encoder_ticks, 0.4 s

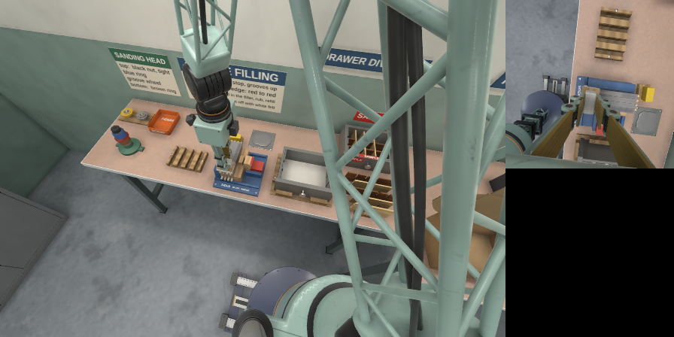R joints -47 32 128 0 20 137, 432 423 134, 0 0 -100, 100 -1 0, 24. Torso joints 146. Camera 47 226 761, 51 12 -85, 23 -97 0
1519,2414,3507,2046,2271,3607,24,146

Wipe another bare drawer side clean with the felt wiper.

1530,2425,3487,2037,2287,3602,12,146
